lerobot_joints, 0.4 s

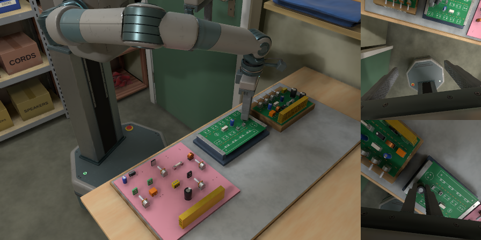R joints 107 16 -121 79 -67 70 46, 692 -90 73, -1 0 -100, 14 -99 0, 20. L joints 110 17 -82 109 -68 96 -85, 471 -2 265, 0 0 -100, 0 -100 0, 128. Torso joints 597. Base. Camera 910 -940 753, -37 67 -64, 88 47 -2
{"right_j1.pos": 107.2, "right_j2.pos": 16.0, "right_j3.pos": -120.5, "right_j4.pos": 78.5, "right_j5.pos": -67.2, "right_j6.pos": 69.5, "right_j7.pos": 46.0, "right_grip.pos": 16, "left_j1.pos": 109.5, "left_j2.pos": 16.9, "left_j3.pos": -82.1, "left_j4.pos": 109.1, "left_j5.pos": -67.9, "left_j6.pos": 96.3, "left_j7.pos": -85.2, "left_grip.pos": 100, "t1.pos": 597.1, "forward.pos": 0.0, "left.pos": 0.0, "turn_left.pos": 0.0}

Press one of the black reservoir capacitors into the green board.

{"right_j1.pos": 106.2, "right_j2.pos": 15.8, "right_j3.pos": -120.8, "right_j4.pos": 78.2, "right_j5.pos": -67.8, "right_j6.pos": 68.8, "right_j7.pos": 46.0, "right_grip.pos": 0, "left_j1.pos": 109.4, "left_j2.pos": 16.9, "left_j3.pos": -82.1, "left_j4.pos": 108.9, "left_j5.pos": -68.0, "left_j6.pos": 96.4, "left_j7.pos": -85.5, "left_grip.pos": 100, "t1.pos": 596.8, "forward.pos": 0.0, "left.pos": 0.0, "turn_left.pos": 0.0}
